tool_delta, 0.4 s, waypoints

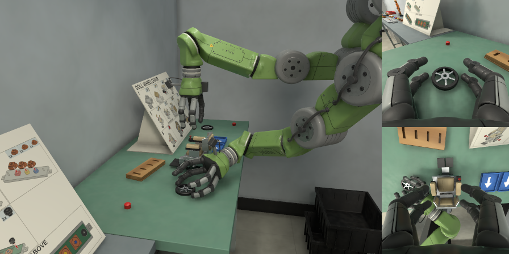R 2 280 970, 0 100 0, 29 0 96, 61, tips 19 -39 147, 18 38 147, -18 38 147, -18 -38 146. L -19 419 801, -81 28 -52, -54 0 84, 69, tips 18 43 146, 18 -43 147, -18 -44 146, -18 43 146. Base. Camera 1245, 0 29 96, 100 1 0

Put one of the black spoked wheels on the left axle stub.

R500500500500500500501t500500500i500501500m500500500r500500500 L499500500500500500484t500491500i500510500m500510500r500492500 B500500500
